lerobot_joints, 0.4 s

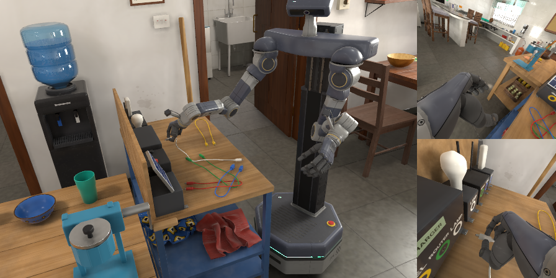R joints 33 43 -42 69 -16 -100 119, 571 -422 52, 37 -15 -91, -38 -92 0, 1, tips 18 34 106, 20 56 107, 6 45 63, -10 43 55, -22 42 51. L joints 95 -12 -56 126 32 -73 25, 453 271 149, 58 -58 -57, -71 -70 0, 60, tips 15 -9 125, 21 -84 126, 4 -85 125, -12 -85 122, -28 -87 109. Torso joints 564. Base. Camera 1393 815 815, -58 -67 -46, -73 68 -6
{"right_j1.pos": 32.6, "right_j2.pos": 43.2, "right_j3.pos": -41.9, "right_j4.pos": 69.1, "right_j5.pos": -15.8, "right_j6.pos": -99.8, "right_j7.pos": 118.8, "right_grip.pos": 1, "right_thumb_x.pos": 18.4, "right_thumb_y.pos": 34.4, "right_thumb_z.pos": 106.0, "right_index_x.pos": 19.9, "right_index_y.pos": 56.4, "right_index_z.pos": 107.5, "right_middle_x.pos": 6.4, "right_middle_y.pos": 44.6, "right_middle_z.pos": 62.8, "right_ring_x.pos": -10.1, "right_ring_y.pos": 42.8, "right_ring_z.pos": 55.4, "right_little_x.pos": -21.9, "right_little_y.pos": 41.9, "right_little_z.pos": 50.5, "left_j1.pos": 95.4, "left_j2.pos": -11.8, "left_j3.pos": -56.4, "left_j4.pos": 126.4, "left_j5.pos": 32.3, "left_j6.pos": -72.8, "left_j7.pos": 24.7, "left_grip.pos": 63, "left_thumb_x.pos": 15.0, "left_thumb_y.pos": -9.5, "left_thumb_z.pos": 124.5, "left_index_x.pos": 21.0, "left_index_y.pos": -84.4, "left_index_z.pos": 125.7, "left_middle_x.pos": 4.1, "left_middle_y.pos": -84.7, "left_middle_z.pos": 125.4, "left_ring_x.pos": -12.4, "left_ring_y.pos": -85.0, "left_ring_z.pos": 121.6, "left_little_x.pos": -27.7, "left_little_y.pos": -86.6, "left_little_z.pos": 109.0, "t1.pos": 563.7, "forward.pos": 0.0, "left.pos": 0.0, "turn_left.pos": 0.0}

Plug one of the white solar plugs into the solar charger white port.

{"right_j1.pos": 30.1, "right_j2.pos": 45.7, "right_j3.pos": -40.5, "right_j4.pos": 61.8, "right_j5.pos": -15.3, "right_j6.pos": -97.4, "right_j7.pos": 121.9, "right_grip.pos": 0, "right_thumb_x.pos": 20.4, "right_thumb_y.pos": 43.5, "right_thumb_z.pos": 101.0, "right_index_x.pos": 20.7, "right_index_y.pos": 47.6, "right_index_z.pos": 102.6, "right_middle_x.pos": 6.4, "right_middle_y.pos": 44.7, "right_middle_z.pos": 62.8, "right_ring_x.pos": -10.6, "right_ring_y.pos": 42.2, "right_ring_z.pos": 55.9, "right_little_x.pos": -21.5, "right_little_y.pos": 41.9, "right_little_z.pos": 50.5, "left_j1.pos": 95.4, "left_j2.pos": -11.9, "left_j3.pos": -56.3, "left_j4.pos": 126.5, "left_j5.pos": 32.4, "left_j6.pos": -72.9, "left_j7.pos": 24.6, "left_grip.pos": 63, "left_thumb_x.pos": 15.1, "left_thumb_y.pos": -9.2, "left_thumb_z.pos": 124.6, "left_index_x.pos": 21.0, "left_index_y.pos": -85.0, "left_index_z.pos": 125.6, "left_middle_x.pos": 4.1, "left_middle_y.pos": -84.5, "left_middle_z.pos": 125.4, "left_ring_x.pos": -12.5, "left_ring_y.pos": -85.5, "left_ring_z.pos": 121.6, "left_little_x.pos": -27.5, "left_little_y.pos": -86.5, "left_little_z.pos": 109.5, "t1.pos": 563.7, "forward.pos": -0.1, "left.pos": -0.1, "turn_left.pos": 0.0}
